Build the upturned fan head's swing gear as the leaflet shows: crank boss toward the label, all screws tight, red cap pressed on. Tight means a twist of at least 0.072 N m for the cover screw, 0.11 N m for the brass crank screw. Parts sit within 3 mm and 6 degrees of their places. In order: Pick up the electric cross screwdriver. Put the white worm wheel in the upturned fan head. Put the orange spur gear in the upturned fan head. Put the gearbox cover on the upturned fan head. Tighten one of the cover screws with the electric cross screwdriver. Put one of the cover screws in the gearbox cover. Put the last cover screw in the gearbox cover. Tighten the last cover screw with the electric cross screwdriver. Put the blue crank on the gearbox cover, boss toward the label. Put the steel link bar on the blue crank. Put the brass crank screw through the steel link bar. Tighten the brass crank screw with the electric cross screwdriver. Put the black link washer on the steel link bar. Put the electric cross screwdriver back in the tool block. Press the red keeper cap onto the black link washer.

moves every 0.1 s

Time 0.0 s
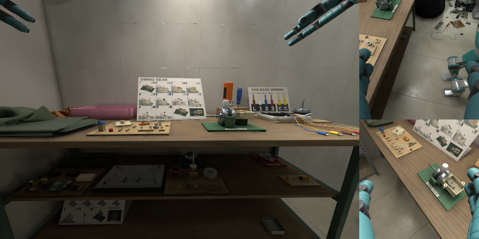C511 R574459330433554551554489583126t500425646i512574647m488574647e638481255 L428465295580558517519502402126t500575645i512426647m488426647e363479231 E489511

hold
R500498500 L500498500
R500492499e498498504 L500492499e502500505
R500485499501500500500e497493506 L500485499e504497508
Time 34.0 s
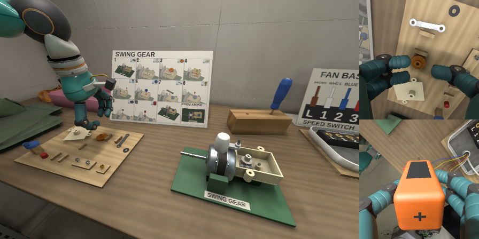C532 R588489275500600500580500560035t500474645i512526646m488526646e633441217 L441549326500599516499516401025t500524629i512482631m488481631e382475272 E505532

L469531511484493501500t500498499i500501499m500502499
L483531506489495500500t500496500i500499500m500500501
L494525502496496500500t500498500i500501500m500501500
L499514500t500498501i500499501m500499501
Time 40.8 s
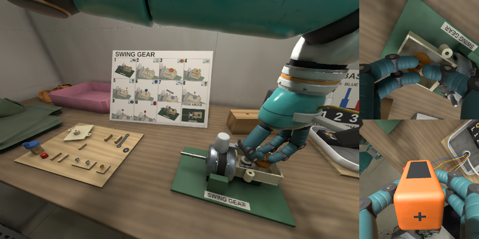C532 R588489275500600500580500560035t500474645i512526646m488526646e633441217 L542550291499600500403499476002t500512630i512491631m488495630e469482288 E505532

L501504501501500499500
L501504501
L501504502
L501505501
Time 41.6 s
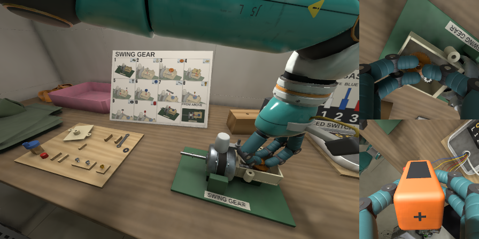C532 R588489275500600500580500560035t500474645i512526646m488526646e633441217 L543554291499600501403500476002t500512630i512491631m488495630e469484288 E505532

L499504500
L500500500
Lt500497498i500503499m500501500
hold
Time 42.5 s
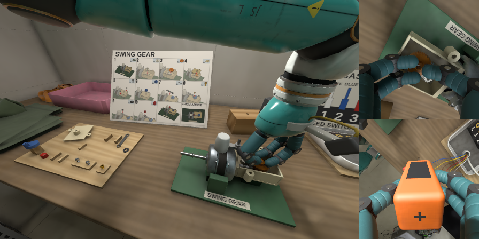C532 R588489275500600500580500560035t500474645i512526646m488526646e633441217 L543554291499600501403500476002t500512629i512491631m488495631e469484288 E505532

Lt500501500i500499500m500498500
Lt500503500i500497500m500497500
Lt500505500i500495500m500495500
Lt500503500
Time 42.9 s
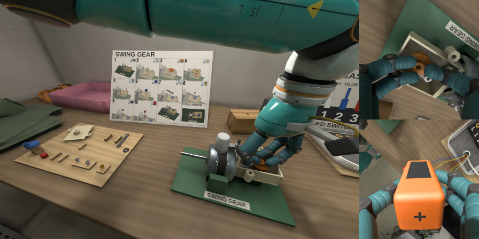C532 R588489275500600500580500560035t500474645i512526646m488526646e633441217 L543554291499600501403500476009t500516630i512488631m488492631e469484288 E505532

Li500496500m500495500
hold
Li500497500
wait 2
Li500499501
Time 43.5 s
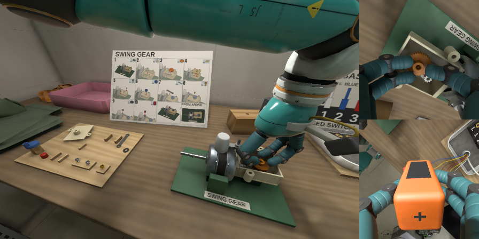C532 R588489275500600500580500560035t500474645i512526646m488526646e633441217 L543554291499600501403500476013t500516629i512485630m488488631e469484288 E505532

hold
hold
L499493500t500506500i500492501m500491500
L499484500i500491501
L499468500501500499500i500494500m500493500
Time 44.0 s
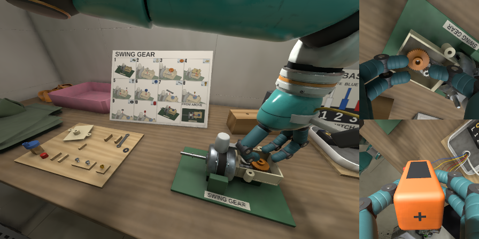C532 R588489275500600499580500560035t500474645i512526646m488526646e633441217 L543549291500600501403500477025t500521630i512478632m488481631e469482288 E505532

L498456500502497497500i500499499
L488459503503486495500
L478472506504475493500i500502500
L473486508503468492500i500501500
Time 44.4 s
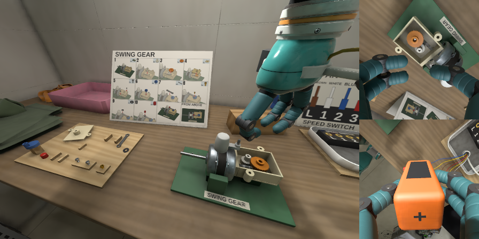C532 R589490277500600500580500560035t500474645i512526646m488526646e635442219 L538534295507599508413510452027t500522629i512479631m488479631e461475294 E505532

L472495508502466492500e462507507
L472500508501465491500
L471501508501465491500
L471501508500466491500
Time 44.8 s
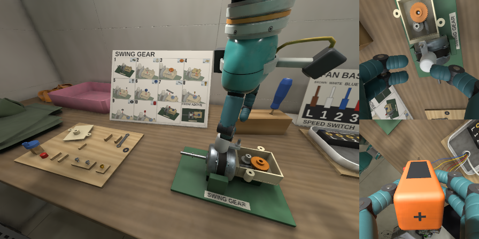C532 R588489275500600500580500560035t500474645i512526646m488526646e633441217 L524533297515598516450521416027t500522629i512479631m488479631e443477295 E505532

L471501508500466490500
L472501508500466490500
L472501508499466490500
L472502508499466490500
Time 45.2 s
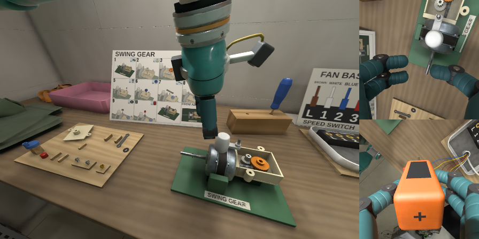C532 R588489275500600500580500560035t500474645i512526646m488526646e633441217 L512533301520595524501525403027t500522629i512479631m488479631e428481294 E505532

L471502508499467489500e469516490
L471502508499467489500e469517488
L471503508498467489500
L472503508498467489500
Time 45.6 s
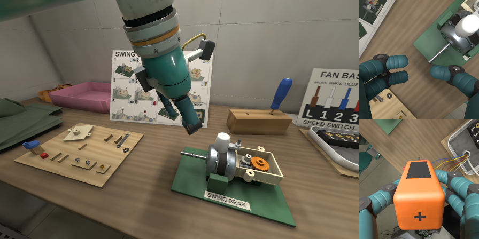C532 R588489275500600500580500560035t500474645i512526646m488526646e633441217 L500534304521592532550518416027t500522629i512479631m488479631e415488289 E505532

L472504508497467489500
L472503509497467488500
L472504509497467488500
L472505508496467489500
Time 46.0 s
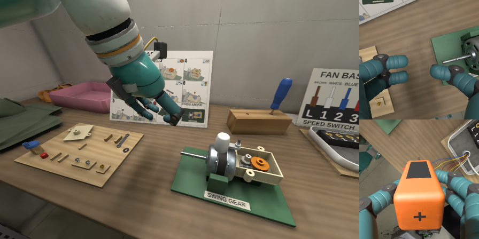C532 R588489275500600500580500560035t500474645i512526646m488526646e633441217 L489536308520590538583505445027t500522629i512479631m488479631e403494282 E505532

L472505507496467489500
L472505508496468489500
L472505509496468489500
L472505509495467489500
